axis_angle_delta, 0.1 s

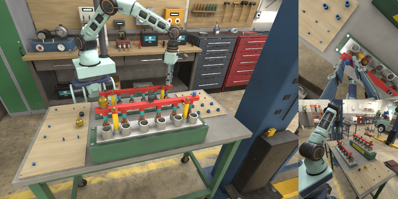R 490 374 158, 0 0 -100, 63 -77 1, 27. Base. Camera 1176 -174 567, -72 43 -54, 50 87 3

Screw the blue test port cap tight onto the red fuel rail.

position: 0.0 0.0 -0.1; rotation: -0.01 0.01 1.00 26.1
base: 0.0 0.0 0.0
